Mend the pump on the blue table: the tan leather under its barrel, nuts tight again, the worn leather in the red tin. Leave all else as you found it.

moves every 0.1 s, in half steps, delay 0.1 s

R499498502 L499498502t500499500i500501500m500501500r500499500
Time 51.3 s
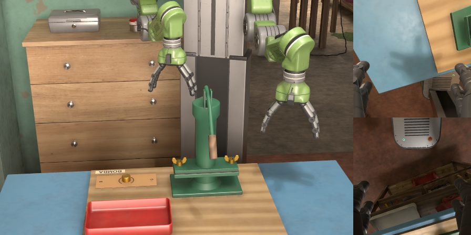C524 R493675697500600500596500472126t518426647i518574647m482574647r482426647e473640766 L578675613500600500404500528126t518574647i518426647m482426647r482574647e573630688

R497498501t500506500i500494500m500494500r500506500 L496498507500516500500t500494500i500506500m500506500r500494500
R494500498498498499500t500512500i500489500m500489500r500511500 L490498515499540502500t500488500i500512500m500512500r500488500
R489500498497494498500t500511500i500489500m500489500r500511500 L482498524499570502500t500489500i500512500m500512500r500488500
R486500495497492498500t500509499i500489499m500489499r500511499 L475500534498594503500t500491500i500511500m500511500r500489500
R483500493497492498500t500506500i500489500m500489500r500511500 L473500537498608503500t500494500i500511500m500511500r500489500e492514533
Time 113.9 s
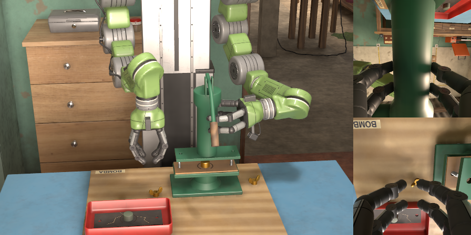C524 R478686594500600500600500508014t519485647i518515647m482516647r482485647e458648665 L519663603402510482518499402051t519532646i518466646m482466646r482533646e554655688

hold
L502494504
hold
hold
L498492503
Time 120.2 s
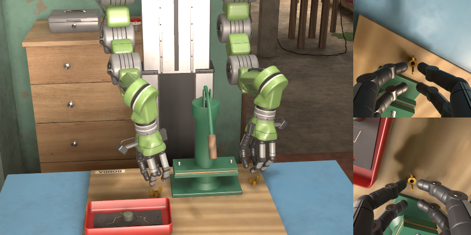C524 R482701590512599508451499587014t519485647i518515647m482516647r482485647e458644661 L553702606487599493552500415014t518515647i518485646m482486646r482515647e551655686

L499502504500500500500
hold
hold
hold
hold
R500500500 L500498500
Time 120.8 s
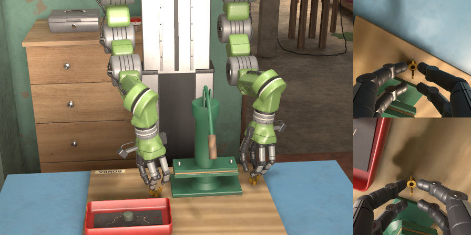C524 R482703590512599507451500587014t519485647i518515647m482516647r482485647e458645661 L553703606488599493552500415014t518515647i518485646m482485646r482515647e551656686

hold
hold
hold
R499508502 L499506502
R497518501498498499500t500503500i500497500m500497500r500504500 L499516502t500497500i500502500m500502500r500497500
R497526501t500505500i500495500m500495500r500506500 L502524501t500495500i500504500m500504500r500495500
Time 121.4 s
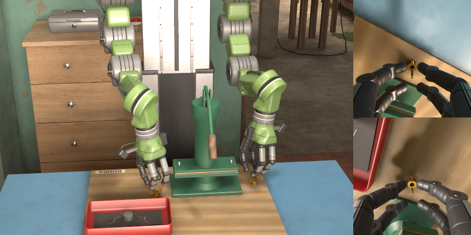C524 R482704590512599507451499587014t519485647i518515647m482516647r482485647e458646661 L554704606488599493552500415014t518515647i518485646m482485646r482515647e551656686

R499526502t500505500m500495500r500506500 L502526501t500495500i500504500r500495500
R499520502t500505500i500495500m500495500r500506500 L501522503t500495500i500505500m500504500r500495500
R499514502500500500500t500505500i500495500m500494500r500506500 L499514502t500495500i500505500m500504500r500495500
Rt500505500i500495500m500495500 L499504502t500495500i500505500m500504500r500495500
Rt500502499i500497499m500497499r500504498 Lt500499500i500501500m500504500r500495500
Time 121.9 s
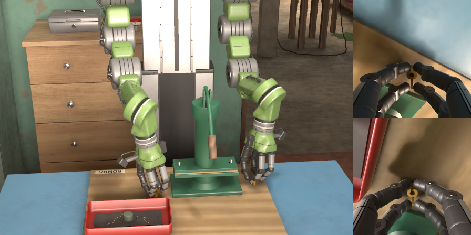C524 R482710590512599507450500587002t519491647i518509647m482510647r482492647e458648661 L554710606488599493552500415002t518508647i518490647m482490646r482509647e551658686

Rt500505497i500491496m500491496r500510495 Lt500497498i500505498m500504498r500495498
Rt500509495i500485492m500485492r500516491 Lt500492496i500511495m500510495r500489494
Rt500511494i500484491m500483491r500517491 Lt500488494i500517492m500516492r500484491
Ri500484492
R501496503t500510495i500485493 L499496502i500516492
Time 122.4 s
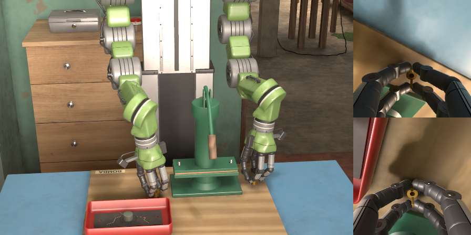C524 R482710590512599507450500587000t519493646i518508646m482508646r482493647e458648661 L554710606488599493552500415000t518506646i518492646m482492646r482507646e551658686

R501488503 L499488502
R501472503 L499474502
R501454503 L499456502
R502430504 L498436503
R504404505 L496412502
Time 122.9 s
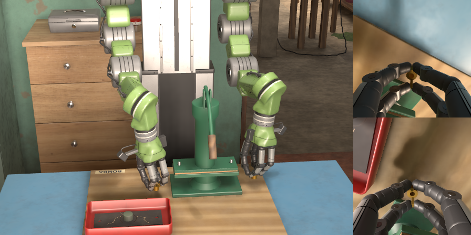C524 R482703590512599507450500587000t519493646i518508646m482508646r482493647e458646661 L554703606488599493552500415000t518506646i518492646m482492646r482507646e551656686

R520402516500498500500 L480406501500498500500
R549424535502494501500 L454420500
R567456547502492501500 L433450499502498501500
R572486551501494498500 L426480496502496501500
R557508541501496498500 L437504496
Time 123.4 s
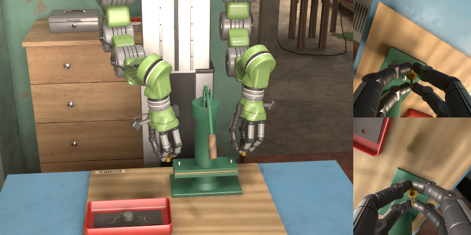C524 R492685597511599507447500585000t519493646i518508646m482508646r482493647e460639664 L543685605488599493554500416000t518506646i518492646m482492646r482507646e549647684

R535518523501496498500 L462516499
R513516509 L486516500
R502508504 L496510502
L499502502
hold
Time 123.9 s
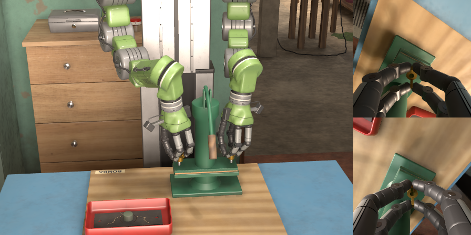C524 R499688601512599508445500584000t519493646i518508646m482508646r482493647e462642667 L536688605488599493555500416000t518506646i518492646m482492646r482507646e547648683

hold
R497500501 L499500502
R496504499 L499502502
R497506501 L499506502
R499508502 L499508502
